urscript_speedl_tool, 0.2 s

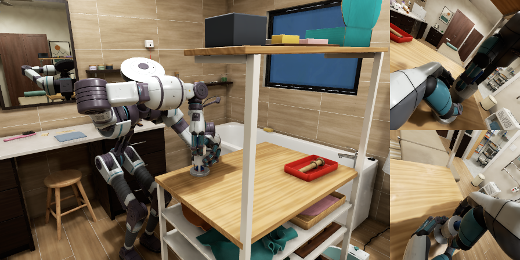R 15 394 1072, 4 98 19, -16 19 -97, 53, tips 19 20 153, 30 93 155, 5 94 155. L 15 453 1079, -58 40 -71, -78 0 63, 45, tips 22 -25 153, 30 -90 155, 6 -91 155. Camera 519, -1 28 96, 100 2 0

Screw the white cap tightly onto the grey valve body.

speedl(in_tool([-0.002, 0.001, 0.000, -0.02, 0.19, 0.87]), a=5) # right
rq_move(173) # right
set_thumb([0.000, 0.000, 0.000]) # right
set_index([0.000, 0.000, 0.000]) # right
set_middle([0.000, 0.000, 0.000]) # right
speedl(in_tool([0.000, 0.000, 0.000, 0.00, 0.00, 0.00]), a=5) # left
rq_move(190) # left
set_thumb([0.000, 0.000, 0.000]) # left
set_index([0.000, 0.000, 0.000]) # left
set_middle([0.000, 0.000, 0.000]) # left
